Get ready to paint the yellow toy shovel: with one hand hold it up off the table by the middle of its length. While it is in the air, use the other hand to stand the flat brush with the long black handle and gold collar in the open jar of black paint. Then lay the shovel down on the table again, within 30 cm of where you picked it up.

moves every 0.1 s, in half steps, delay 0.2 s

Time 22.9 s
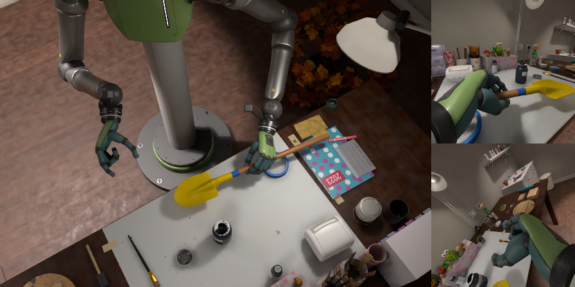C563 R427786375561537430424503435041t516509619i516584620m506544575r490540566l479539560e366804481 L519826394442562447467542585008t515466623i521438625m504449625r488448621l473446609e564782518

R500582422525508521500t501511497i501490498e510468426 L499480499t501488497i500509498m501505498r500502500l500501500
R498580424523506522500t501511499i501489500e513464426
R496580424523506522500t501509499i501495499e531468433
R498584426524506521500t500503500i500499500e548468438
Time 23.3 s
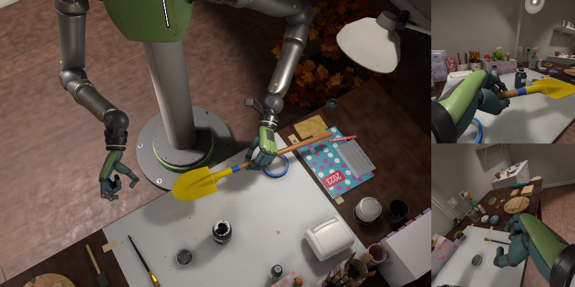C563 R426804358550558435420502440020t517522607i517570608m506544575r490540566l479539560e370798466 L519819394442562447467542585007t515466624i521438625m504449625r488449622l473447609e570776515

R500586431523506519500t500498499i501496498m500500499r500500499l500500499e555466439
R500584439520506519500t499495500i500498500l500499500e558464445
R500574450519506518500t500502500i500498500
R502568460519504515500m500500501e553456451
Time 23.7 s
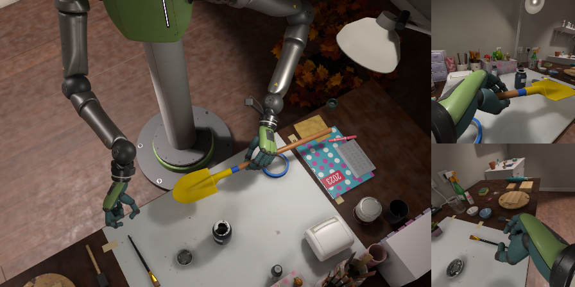C563 R425823343537574445418499443013t517526606i518565607m506544574r490540566l479539559e381791453 L519819394442562447467542585007t515466624i521439626m504450625r488450621l473447609e570776515

R504554470514502511500t501503500m500500501e540456455
R500540477509502508500t500505497i501493497m500500499r500500499l500501499e533460462
R498522487506502506500t500501500i500499500m501500500r500500501l500501500e521476478
Rt500503499i500497499m500500499r500500499l500500499e508490491 Lt502487496i499508497l500501500
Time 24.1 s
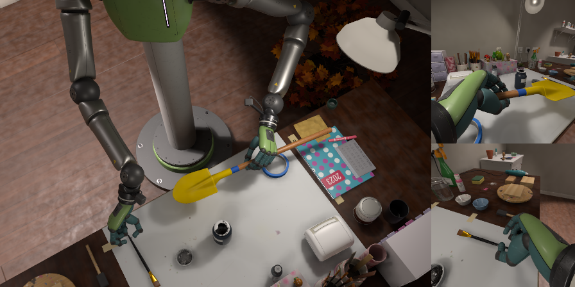C563 R424837335528584453416497445010t517529606i518565608m506543574r490540566l479538560e391782444 L519819394442562447467542585007t515466624i521439626m504450625r488450621l473447609e569776515

Rt500498501i499503501m500500501r500500501l500500501
hold
R501502501t500498501
R502518504i500501501e500498500
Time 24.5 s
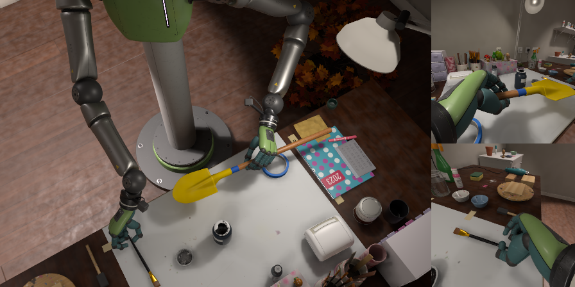C563 R424839334526585454416497446008t517531606i518563607m506543574r490540566l478539559e392781443 L519819394442562447467542585007t516466624i521439625m504450625r488450621l473448609e569776515

R502534507e501496496
R502538507e503494497
R502534507e504496496
R502528507500498500500e506496497
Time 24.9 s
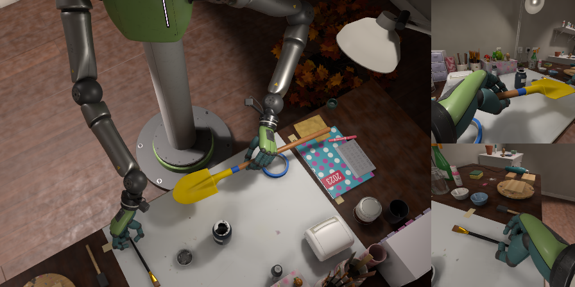C563 R424843335526585454416497446010t517529606i518565608m506543574r490540566l478539560e392780442 L519819394442562447467542585007t516466624i521439625m504450625r488450621l473448609e569776515

R500522506e504498498
R500512503e501498499
hold
hold
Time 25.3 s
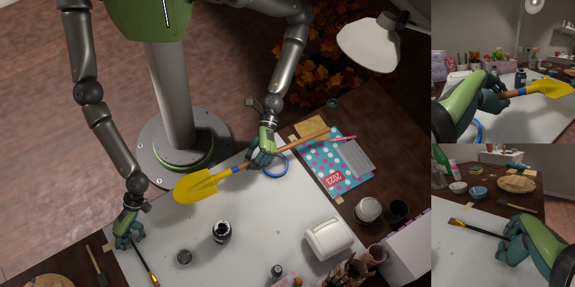C563 R425848336527585454417497445009t518530606i518565608m506543574r490540566l478539560e393779442 L519819394442562447467542585007t516466624i521439625m504450625r488450621l473448609e569776515

hold
hold
R497506500t499502501i500497500
Rt499504501i500495500
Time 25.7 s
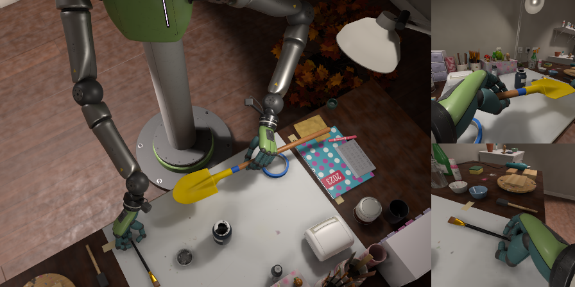C563 R425849336527585454417497445009t518530606i518565608m506543574r490540566l478539560e393779442 L519819394442562447467542585007t516466624i521439625m504450625r488450621l473448609e569776515

Ri500495500
Ri501495500 L500500500
Rt499502500i501495500
Rt499502500i501495500
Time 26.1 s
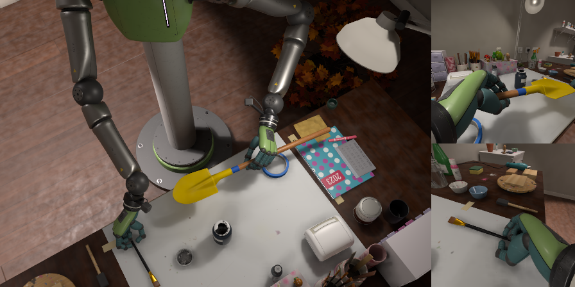C563 R425849336527585454417497445004t518533606i518560608m506543574r490540566l478539560e393779442 L519819394442562447467542585007t516466624i521439625m504450625r488450621l473448609e569776516

R497506500t499503500i500495500
Rt499503500
Rt499503500i500501499
Rt499501501
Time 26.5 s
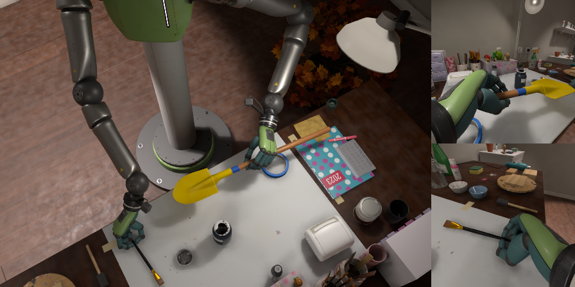C563 R425849336527585454417497445000t518535606i519554608m506543574r490540566l478539560e393779442 L519819394442562447467542585007t516466624i521439625m504450625r488450621l473448609e569776516

Rt500502499i501496498m500500499r500500499l501500499
Rm500500497r500500497l501500498
Rl501500497
Rt499503498i500495498m500500497r500500497
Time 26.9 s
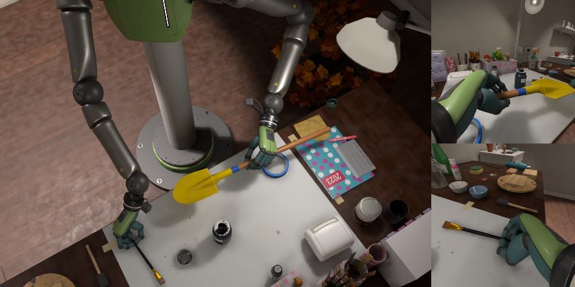C563 R424849336527585454417497445000t519536606i519554607m506543572r490540564l479539558e393779442 L519819394442562447467542585007t516466624i521439625m504450625r488450621l473448609e569776516

Rt499504498m500500497r500500497l500500498
R499496501t499505498i501494498m500500497l500500498e491496495
R499486501t499506497i501494497m500500497r500501498l500501498e481492493
R500474500t500507497i501493496m500500497r500501498l500501498e474490492
R501468501t500506497i501494496m500500497r500501497l501501498e473492494
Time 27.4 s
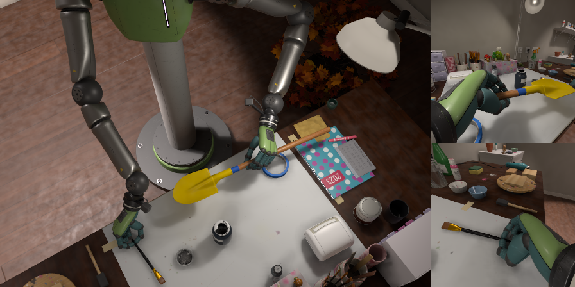C563 R424847336527585454416497445000t518536606i519553608m507544568r490540561l479540555e391778441 L519819394442562447467542585007t516466624i521439625m504450625r488450621l473448609e569776516

R500460500t500505498i501495497m500500497l500501498
R500452500r500501497l500501498
R500450500t501505498m500501498l500501498
R500456500
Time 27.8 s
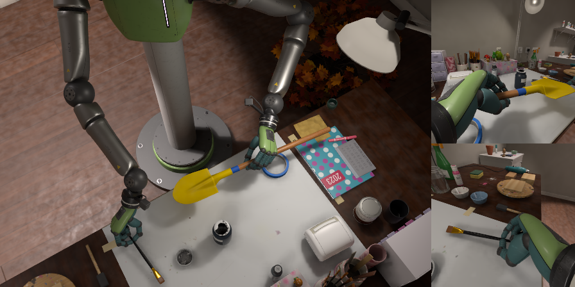C563 R424839336527585454416497445000t518536606i519553608m507544565r490541558l478541553e385777440 L519819394442562447467542585007t516466624i521439625m504450625r488450621l473448609e569776516

R500472500r499501499
hold
hold
R499500499
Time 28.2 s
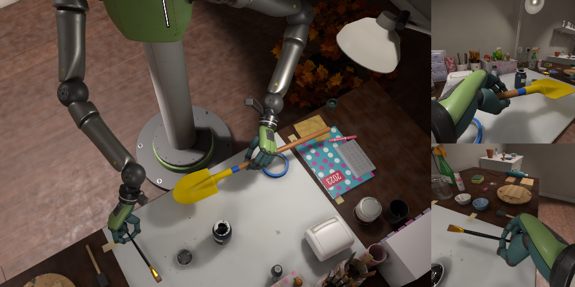C563 R424833336527585454416497445000t518536606i519553608m507545563r490542556l478542551e382776439 L519819394442562447467542585007t516466624i521439625m504450625r488450621l473448609e569776516

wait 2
R508476500500488508500 Lm500503499
R520450500500474517500
R532424498501460525500e473464479
R540412499502452532500e473452474
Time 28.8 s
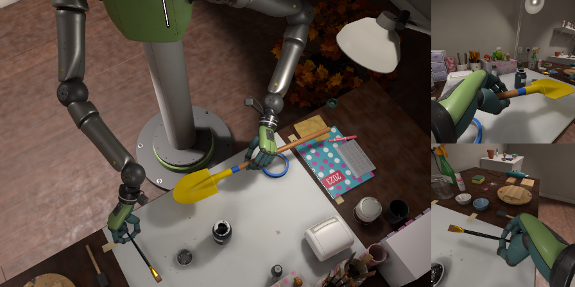C563 R425829336526586456420493440000t518536606i519553608m507545563r489542556l478542551e380774438 L519819394442562447467542585007t516466624i521439625m504450625r488450621l473448609e569776516

R542408499501448537500e477448472
R547410498499446535500e484446473
R548416499498448534500e490446476
R552418500497448535500e495444476
